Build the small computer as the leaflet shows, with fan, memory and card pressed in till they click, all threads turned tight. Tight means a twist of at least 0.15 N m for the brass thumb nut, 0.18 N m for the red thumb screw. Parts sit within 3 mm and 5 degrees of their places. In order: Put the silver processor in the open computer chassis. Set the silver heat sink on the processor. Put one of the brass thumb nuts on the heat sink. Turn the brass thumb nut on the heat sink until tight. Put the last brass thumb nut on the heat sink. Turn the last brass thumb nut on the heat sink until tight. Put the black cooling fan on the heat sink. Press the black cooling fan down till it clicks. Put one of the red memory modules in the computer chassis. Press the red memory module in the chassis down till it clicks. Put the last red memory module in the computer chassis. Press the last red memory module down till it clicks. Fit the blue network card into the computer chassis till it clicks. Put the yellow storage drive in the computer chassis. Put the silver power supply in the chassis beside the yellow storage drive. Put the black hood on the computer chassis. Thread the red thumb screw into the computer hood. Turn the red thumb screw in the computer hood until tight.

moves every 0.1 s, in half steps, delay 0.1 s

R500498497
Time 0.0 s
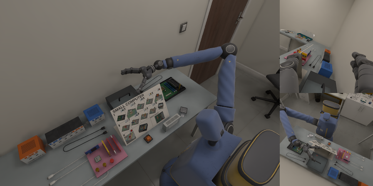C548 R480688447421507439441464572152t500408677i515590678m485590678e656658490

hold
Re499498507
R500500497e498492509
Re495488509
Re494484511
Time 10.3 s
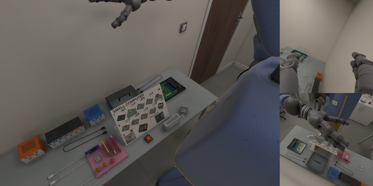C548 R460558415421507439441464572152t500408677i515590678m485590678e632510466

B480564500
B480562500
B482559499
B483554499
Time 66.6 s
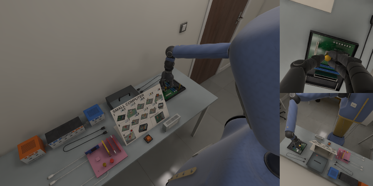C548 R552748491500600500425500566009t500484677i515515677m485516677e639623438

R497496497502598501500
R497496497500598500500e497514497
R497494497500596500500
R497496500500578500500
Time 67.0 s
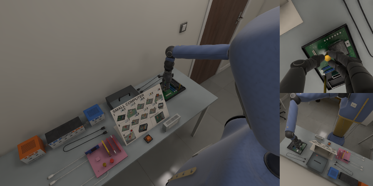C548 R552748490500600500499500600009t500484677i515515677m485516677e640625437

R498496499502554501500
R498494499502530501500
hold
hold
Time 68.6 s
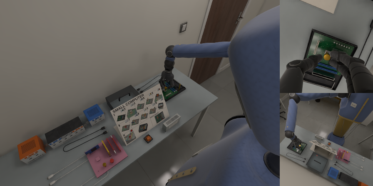C548 R552747491500600500415500553022t500477676i515521677m485521678e639621438

R500496500500406500500
R501498498500404500500e491490505
R498498499500404500500
R498494499500404500500
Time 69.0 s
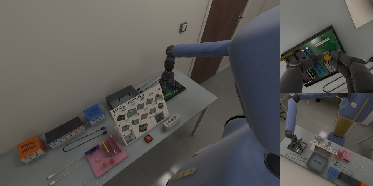C548 R552747491500600500401500484023t500476676i515522677m485522678e639619439

R498496499500406500500e487488507
R498496499500406500500
R498496499501404498500
R498496499501404498500
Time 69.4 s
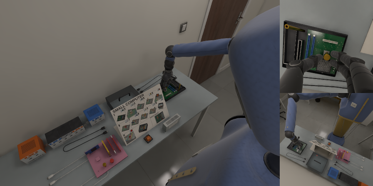C548 R552747492499600500430499429023t500476676i515522677m485522678e637616440

R498496499500406500500e488488506
R500496497500406500500
R497494497500406500500
R497496497500406500500
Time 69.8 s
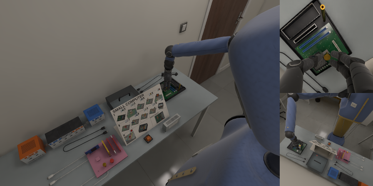C548 R552747492500600500495500400023t500476676i515522677m485522678e636613441

R497496497500404500500e484486507
R498496496500400500500
R497496495500400500500
R499496494500402500500
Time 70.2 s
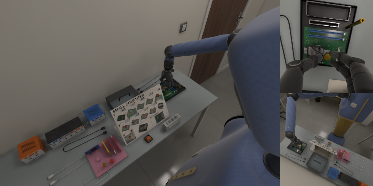C548 R551747492500600500571500429023t500476676i515522677m485522678e634609442

R498496496502402501500e488486506
R499496494500400500500
R499494494500400500500
R499496494500400500500
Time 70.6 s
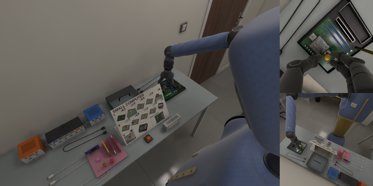C548 R551747491500600500600500497023t500476676i515522677m485522678e632606442

R501496496500400500500e486484504
R501498496500402500500
R501498496500420500500
R501498496500446500500
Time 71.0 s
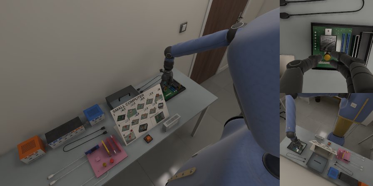C548 R551747491500600500576500565023t500476676i515522677m485522678e631602443

R501500496500470500500
R500498497
hold
hold
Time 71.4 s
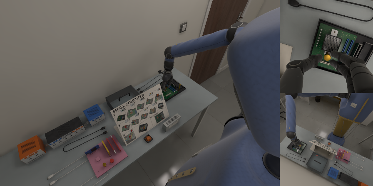C548 R551747491500600500562500578023t500476676i515522677m485522678e630601443

R500498497503504500500t500501500m500499500e492502504
R498498496503510500500t500504500i500496500m500496500e489498504
R497496497500522500500
R498496499500536500500t500504500m500496500
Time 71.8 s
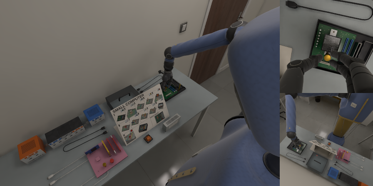C548 R551747491500600500567500574019t500479676i515521677m485520678e630600443

R501498498500562500500t500504500i500496500m500496500
R500496500502586501500t500504500m500501500
R498496499502596501500t500504500i500496500m500501500
R498496499500598500500t500499500i500496501
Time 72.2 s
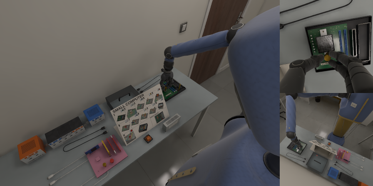C548 R551747491500600500595500531012t500482677i515516677m485518678e631603443

R500496500500600500500t500501499i500501500m500498499
R501496498500598500500t500504498i500499499m500495499e503516497
R503498497500598500500t500507497i500497498m500493498
R501496498502598501500t500507497i500496498
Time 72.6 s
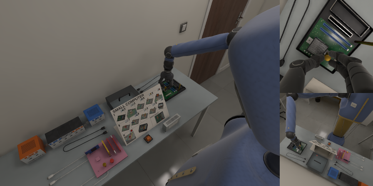C548 R551747492500600500591500458010t500483676i515516678m485517678e633607442

R501496498502600501500
R503496497500598500500i500496499e498518499
R501496496500598500500t500506498
R501496496500598500500
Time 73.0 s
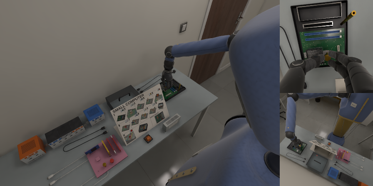C548 R551747492500600500546500411009t500484676i515515677m485516677e635611441

R501496496500600500500
R501496496500600500500e498516499
R501498496502598501500
R501496496502596501500
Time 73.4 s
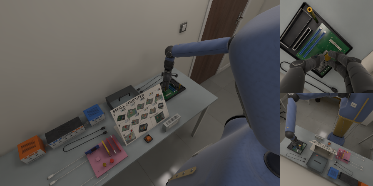C548 R552747492500600500473500404008t500484676i515514677m485515677e636614440

R501496496500594500500
R499498494500594500500e496516499
R499498494502594501500
R499496494502594501500
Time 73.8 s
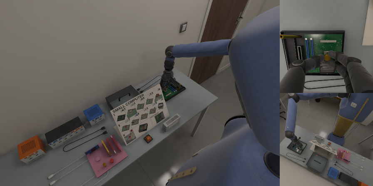C548 R552747492500600501412501453008t500484676i515514677m485515677e638617440

R499496494500594500500
R498498496500594500500e496514499
R497498495502594501500
R497496495502594501500
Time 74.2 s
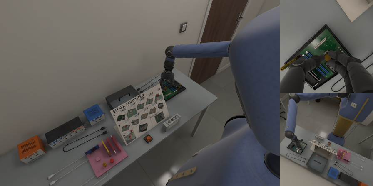C548 R552747491501600501403500523008t500484676i515514677m485515677e638620439

R498496496500594503500
R498498496500594503500e498510499
R495496496502594501500
R495496496500594500500
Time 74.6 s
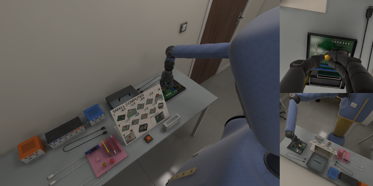C548 R552747491500600500441500581008t500484676i515514677m485515677e640623438

R497498497500594500500
R497496497502592501500
R497496497502572501500
R498498499500548500500
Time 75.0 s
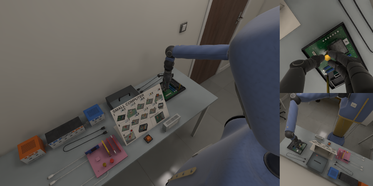C548 R552747490500600500506500600008t500484676i515514677m485515677e640626437

R498496499500524500500
hold
hold
R500494497501496498500i500497499m500497499e496494502
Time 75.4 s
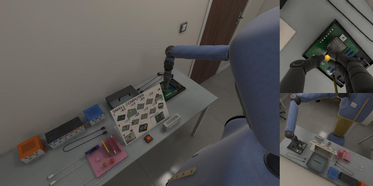C548 R551747490500600500522500598008t500484676i515514677m485515677e640627437

R500492497501488498500t500502500i500499500m500499500
R500494497500470500500t500499500i500501500m500501500
R501494498500452500500t500498500i500502500m500502500
R501494498500430500500t500496500i500503500m500504500
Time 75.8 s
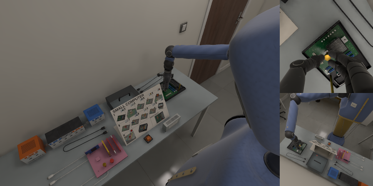C548 R551747490500600500506500600010t500483676i515516678m485516677e639626437

R503496497500412500500t500496500i500504500m500505500
R503498497500406500500i500504500e496488505
R501498498500406500500t500497500i500504500
R501494498500406500500m500502500
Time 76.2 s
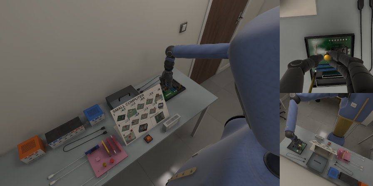C548 R552747491500600501444499583018t500479676i515519678m485520677e640624438

R501496498498404499500t500498500
R500496500498406499500e488490506
R500496500500406500500
R500496500501406498500
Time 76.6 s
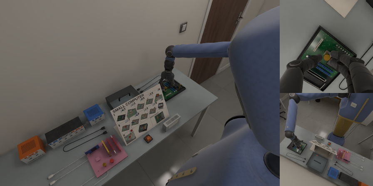C548 R552747491500600500406500534022t500477676i515522678m485522677e639621438

R501498498501404498500e491490505
R498496499500404500500
R500494500500406500500
R500496497498406499500e488490506
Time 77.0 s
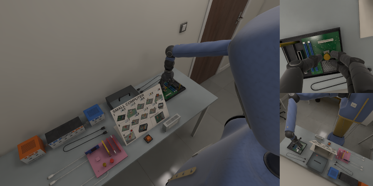C548 R552747492500600501411500455022t500477676i515522678m485522677e638618439

R498496499498404499500
R497496500501406498500
R498496499501406498500e488488506
R497496497500406500500
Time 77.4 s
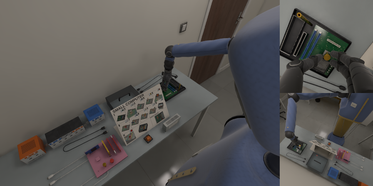C548 R552747492500600500454500411022t500477676i515522678m485522677e637616440

R498496496500404500500
R498496496500404500500e487488507
R497496497500406500500
R497496497500404500500
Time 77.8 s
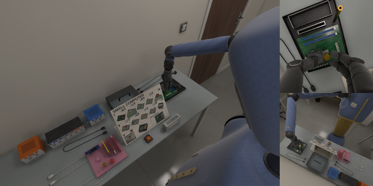C548 R551747492500600500533500406023t500477676i515522678m485522677e635612441

R498496496500402500500
R498496493501400498500e484486507
R498496493501400498500
R498494496500400500500
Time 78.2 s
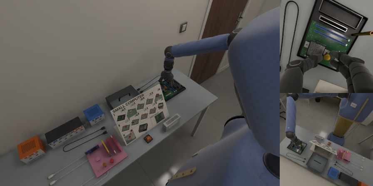C548 R551747491500600501589500454023t500477676i515522678m485522677e634609442

R500496497498402499500e482484506
R501496496498402499500
R499496494500400500500
R502496494500400500500
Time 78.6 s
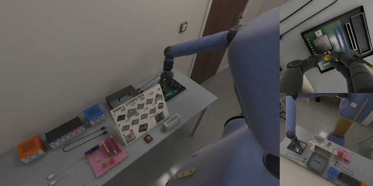C548 R551747491500600500596500527023t500477676i515522678m485522677e632604443

R501496496501402498500e482482506
R501498496500420500500
R501500496500446500500
R501500496500470500500
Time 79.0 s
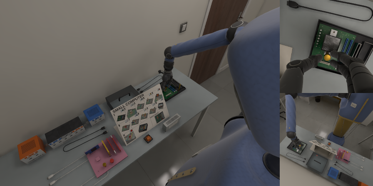C548 R551747491500600501564500577023t500477676i515522678m485522677e630600443

hold
R498496499
hold
hold
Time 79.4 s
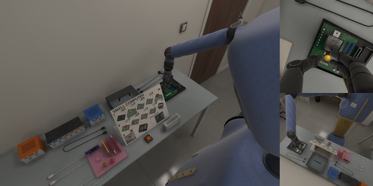C548 R551747491500600500553500585023t500477676i515522678m485522677e630600443

R500496497500504500500t500501500i500499500
R500496497500510500500t500504500i500496500m500496500
R500496497500520500500
R500496497500536500500t500504500i500496500
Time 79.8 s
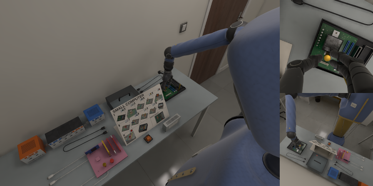C548 R551747491500600500558500582019t500479676i515520678m485520678e630600443

R500496497500562500500t500504500i500496500m500496500
R498496499500584500500t500504500i500496500
R500496500501594498500t500504500i500496500m500496500e498520499
R500498500501598498500t500500499i500499500m500500501
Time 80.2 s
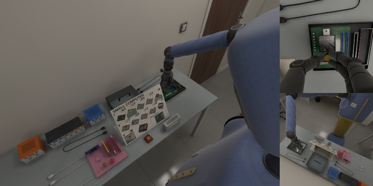C548 R551747491500600500590500543011t500483676i515515678m485517678e631603443

R500498500502598501500t500503499i500499499m500498499
R501498498502598501500t500506498i500497498m500496498
R501496498500596500500t500507497i500496498m500494497e498516499
R501496498500596500500m500495498
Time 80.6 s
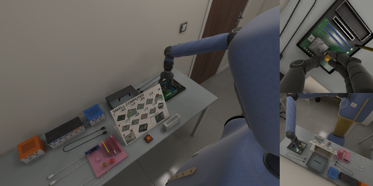C548 R551747492500600500596500470009t500484676i515514677m485516678e633607442

R500496497500596500500t500507497i500496499
R501496496502598501500
R501496496503598500500
R501496496500596500500e498516499
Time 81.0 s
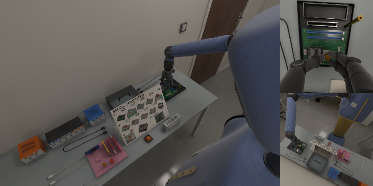C548 R551747492500600500551500414008t500484676i515514677m485515677e635611441

R501496496500596500500
R501496496500596500500
R501496496500596500500
R501496496500598500500e500518497
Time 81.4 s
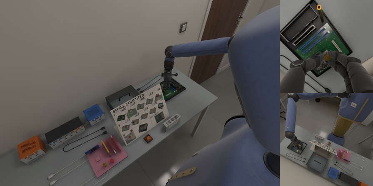C548 R552747492500600500480500402008t500484676i515513677m485515677e636614441

R501496496502598501500
R499496494502598501500
R499496494500596500500e494514501
R499496494500596500500
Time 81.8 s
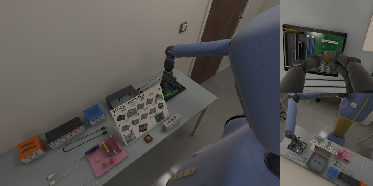C548 R552747491500600500419500441008t500484676i515513677m485515677e638618439

R498496496500598500500
R498496496502596501500
R498496496502596501500e498514499
R498496496500598500500
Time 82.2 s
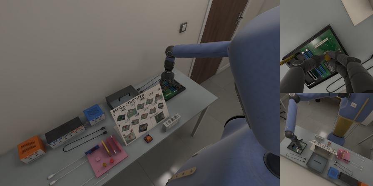C548 R552747491500600500401500511008t500484676i515513677m485515677e639620439

R498496496500598500500
R497496495503598500500
R498498496503596500500e496514499
R497498497502596501500
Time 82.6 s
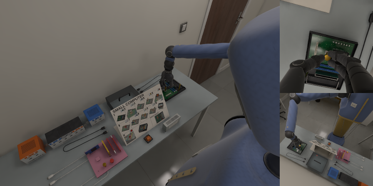C548 R552747491501600500428500569008t500484676i515513677m485515677e639623438

R497496497502596501500
R497496497500598500500
R497498497500590500500e497512497
R500498497502568501500t500503499i500499500m500498500
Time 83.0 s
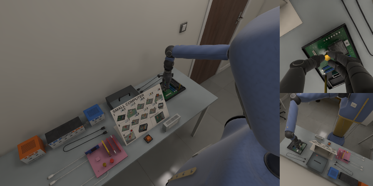C548 R551747490501600500501500600007t500484676i515513677m485515677e639626437

R500496497502542501500
R500498497500518500500
hold
hold
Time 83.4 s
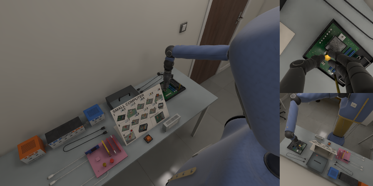C548 R551747490500600500528500596008t500484676i515514678m485516678e639627437

R500496497500496500500t500502499m500498499
R501494498500488500500t500501500i500499500m500499500
R503494497500470500500t500499500i500501500m500501500
R501494496500452500500t500498500i500503500m500503500
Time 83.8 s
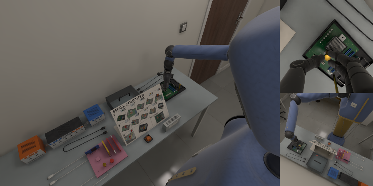C548 R551747491500600500521500598008t500484676i515514678m485515678e639627437

R503496497500430500500t500496500i500504500m500505500
R503496497500412500500t500495500i500506500m500505500e493488505
R501496498500406500500i500506500
R501496498500406500500t500497500m500502500
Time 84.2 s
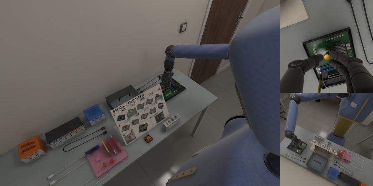C548 R552747490500600500466500594018t500479676i515519678m485520678e640625437

R501496498500404500500
R501496498500404500500e493488505
R501496498500404500500m500501500
R500496500500406500500
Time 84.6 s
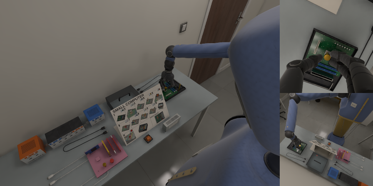C548 R552747491500600500412500548022t500477676i515522678m485521678e639622438

R500496500500406497500
R498496499501406498500e485486509
R498496499500404500500
R500496500500406500500
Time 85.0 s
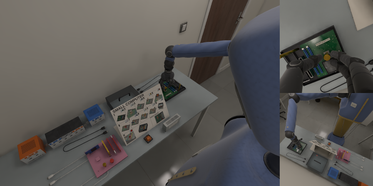C548 R552747491500600500403500478022t500477676i515522678m485522678e638619439

R501496498498406499500
R498496499498406499500
R497496500500404500500e488490506
R498496499500404500500
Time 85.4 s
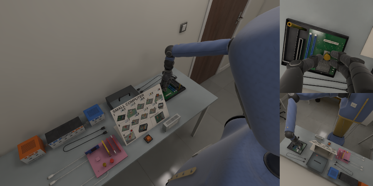C548 R552747492500600500442500419022t500477676i515522678m485522678e637617440

R497496497500406500500
R498496496500406500500e487488507
R497496497500406500500
R497496497500404500500
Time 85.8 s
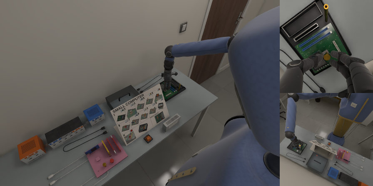C548 R551747492500600500510500401022t500477676i515522678m485522678e636613441

R498496496500402500500
R498496496500402500500e484484507
R497496495500402500500
R497494495500402500500
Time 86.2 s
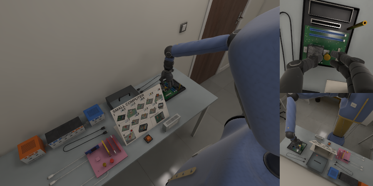C548 R551747492500600500575500434022t500477676i515522678m485522678e634610442

R499496494500400500500
R499496494500400500500
R499496494500400500500e485484506
R501496496500402500500
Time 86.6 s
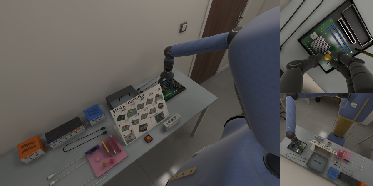C548 R551747491500600500600500503022t500477676i515522678m485522678e633607442

R501496496500402500500
R501496496500402497500
R501498496501420498500e482484506
R500500497500444500500
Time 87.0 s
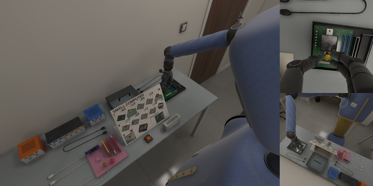C548 R551747491501600500572499569022t500477676i515522678m485522678e631603443

R501500496500470500500
R500498497500490500500
hold
hold
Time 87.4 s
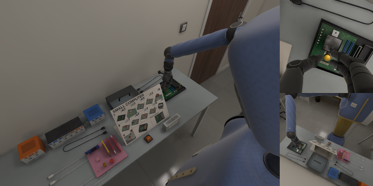C548 R551747491500600500557499582022t500477676i515522678m485522678e630600443

R501496496500504500500t500504500i500495500m500496500
R501496496499510502500
R500496497499522502500
R498496499500536500500t500504500i500495500m500496500
